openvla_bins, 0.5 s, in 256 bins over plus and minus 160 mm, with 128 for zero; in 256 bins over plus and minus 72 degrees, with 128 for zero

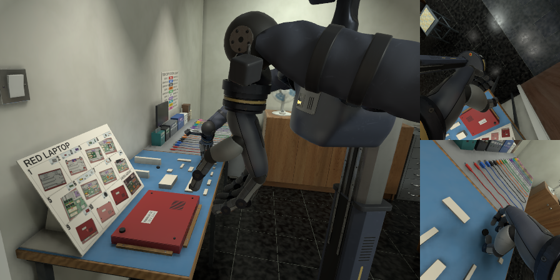R -41 100 1400, -4 96 29, -11 -29 95, 15, tips 17 25 106, 17 68 107, 6 43 74, -10 40 66, -22 39 60. L -2 82 387, -67 68 31, -73 -68 -7, 31, tips 15 -24 124, 21 -70 125, 4 -69 125, -12 -69 122, -28 -72 110. Base. Camera 522, 4 -96 -29

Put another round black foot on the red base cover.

127 130 129 128 129 128 40 128 128 128 128 128 128 128 128 128 128 128 128 128 128 128 128 128 128 128 128 128 82 128 128 128 128 128 128 128 128 128 128 128 128 128 128 128 128 128 128
